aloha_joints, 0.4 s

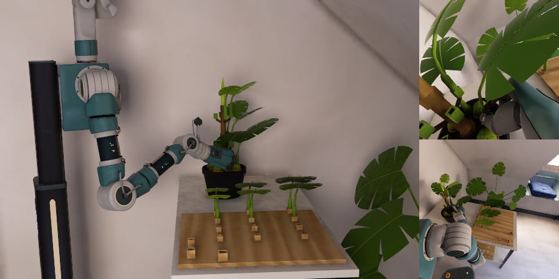R joints 1 13 -20 119 -4 -53 88, 542 -36 146, 52 67 -54, 78 -62 -2, 1, tips 16 34 124, 16 57 126, 6 45 63, -10 43 56, -22 42 51. Torso joints 738. Base. Camera -196 -1810 594, 35 92 -19, 93 -36 -2
[0.012, 0.220, -0.348, 2.071, -0.078, -0.924, 1.535, 0.01, 0.016, 0.034, 0.124, 0.016, 0.057, 0.126, 0.006, 0.045, 0.063, -0.010, 0.043, 0.056, -0.022, 0.042, 0.051, 0.738, 0.000, 0.000, 0.000]

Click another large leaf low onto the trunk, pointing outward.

[0.006, 0.218, -0.349, 2.049, -0.082, -0.907, 1.534, 0.00, 0.017, 0.056, 0.116, 0.021, 0.033, 0.115, 0.006, 0.045, 0.063, -0.010, 0.042, 0.056, -0.022, 0.042, 0.051, 0.737, 0.000, 0.000, 0.000]
